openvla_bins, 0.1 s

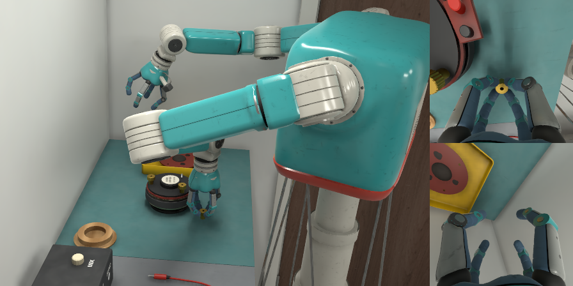R -220 -132 1583, -47 75 46, -85 -53 0, 70, tips 0 -41 123, 42 0 123, 0 42 123, -41 0 123. L -31 175 1370, -6 89 45, 81 -22 54, 17, tips 0 16 123, 14 0 123, 0 -14 123, -16 0 123. Base. Camera 801, 7 -90 -44

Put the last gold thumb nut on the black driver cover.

128 128 128 128 128 128 142 128 128 128 128 128 128 128 128 128 128 128 128 127 121 126 130 98 113 4 128 128 128 128 128 128 128 128 128 128 128 128 128 128 128
